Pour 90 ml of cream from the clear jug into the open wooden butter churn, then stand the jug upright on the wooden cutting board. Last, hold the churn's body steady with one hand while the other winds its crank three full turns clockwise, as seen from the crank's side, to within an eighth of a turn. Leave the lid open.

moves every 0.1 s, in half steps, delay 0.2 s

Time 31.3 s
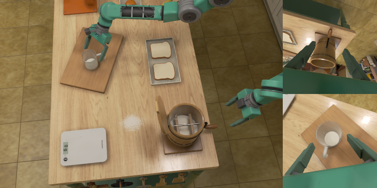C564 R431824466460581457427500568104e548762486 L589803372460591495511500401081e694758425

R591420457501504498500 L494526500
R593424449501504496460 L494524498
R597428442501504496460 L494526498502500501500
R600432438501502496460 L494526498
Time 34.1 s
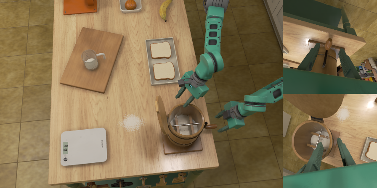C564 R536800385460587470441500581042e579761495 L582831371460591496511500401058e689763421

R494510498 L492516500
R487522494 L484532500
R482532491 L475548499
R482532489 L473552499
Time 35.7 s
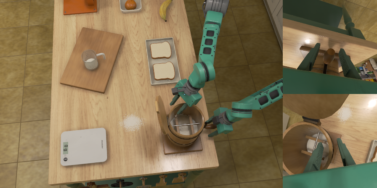C564 R531811381460587471441500581042e579763492 L574848371460592495511500401055e681767415

hold
hold
hold
hold
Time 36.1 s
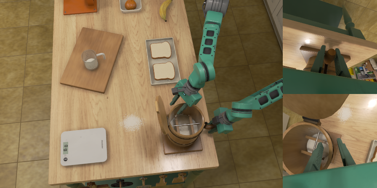C564 R531811381460587471441500581042e579763492 L574848371460592495511500401026e682767415

hold
L500500500500500500490
hold
hold
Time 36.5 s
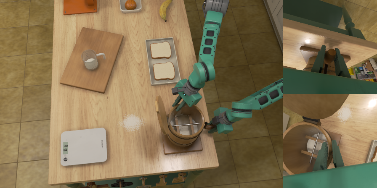C564 R531811381460587470441500581014e579763492 L574848371460592495511500401025e681767415

hold
hold
hold
L501496480
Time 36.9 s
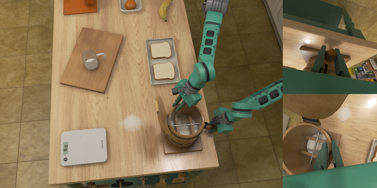C564 R531811381459587471443500582014e579763491 L574848371460592495511500401025e682767415

L503492457
R500500500502496501500 L507476438
L507460429
L505438435
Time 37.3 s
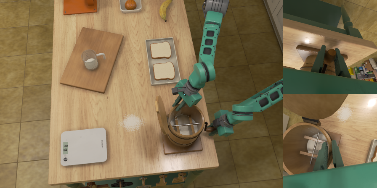C564 R531811381459587471443500582014e579763491 L575848366460592495511499401026e680767415

R498500499500496500500 L504424447502500501500
L503410468
L499402487
L497402512
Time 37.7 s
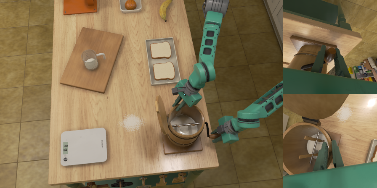C564 R531811381459587471442500582014e579763491 L576836356460591495511500401026e677767415

L493406531
L492420552
R500500500 L490436568
L488462580
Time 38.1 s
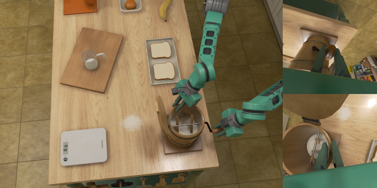C564 R531811381460587471442500582014e579763491 L576818359460592495511499401026e678765416

L488486590
L490516590
L491540587
L494562573
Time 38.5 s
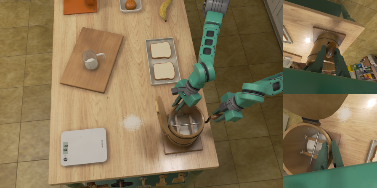C564 R530811381459587472442500582013e579763491 L574811373460591494511498401025e684762416

L497580557504500499504
L501592535502500499490
L502602515502500499490
L506602487
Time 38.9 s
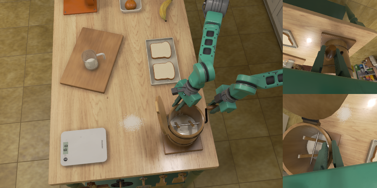C564 R530811381459587471442500582013e579763491 L572822386459591495511499401026e689763415

L509596461
L510580441
L510562428
L510538428
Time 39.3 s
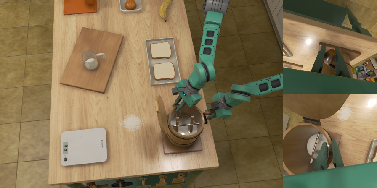C564 R531811381460587471442500582014e579763491 L573841384460591495511500401026e687765414

L507518438
L504504462
L503500482
hold
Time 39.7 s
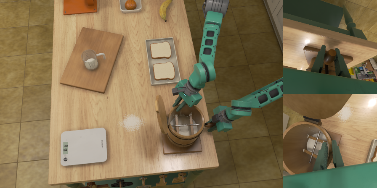C564 R531811381460587471442500582014e579763491 L574848372460591495511500401025e682767415

hold
hold
L504494470
L507486444
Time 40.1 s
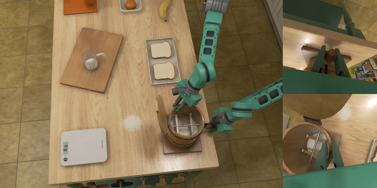C564 R531811381460587471442500582014e579763491 L574848371460591495511499401025e682767415

L508466425
L509450430
L508430440
L505416458
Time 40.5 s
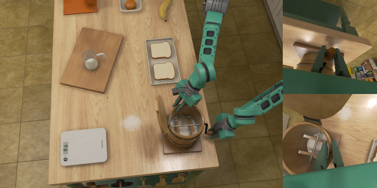C564 R531811381460587471442500582014e579763491 L575844361460591495511500401026e679767415

L503404482
L498400506
L495402532
L491414554
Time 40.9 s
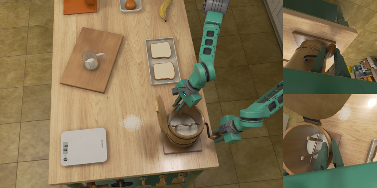C564 R531811381460587471442500582014e579763491 L576828355460592495511499401026e677766415

L488436573
L486460587
L487490598
L489518599506502502504
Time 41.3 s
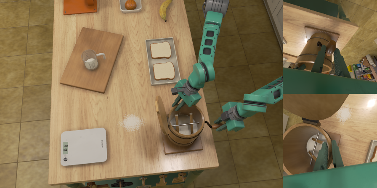C564 R530811381459587472442499582013e579763491 L575812363460592493511497401025e680763416

L491546591506502502490
L495568579504500499500
L498586560
L502600538
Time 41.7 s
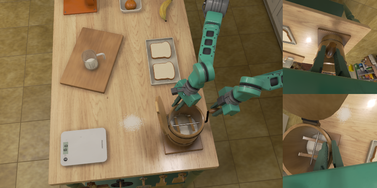C564 R530811381459587471442500582013e579763491 L572814381459591494510498401025e687762416

L506606510
L509608484
L510600457
L509584436
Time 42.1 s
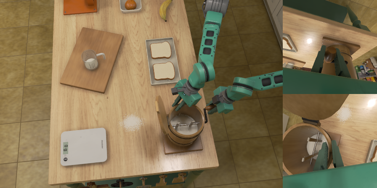C564 R530811381459587471442500582014e579763491 L572832388459591496511500401026e689763414

L510558420
L509534409
L510506405
L511484408
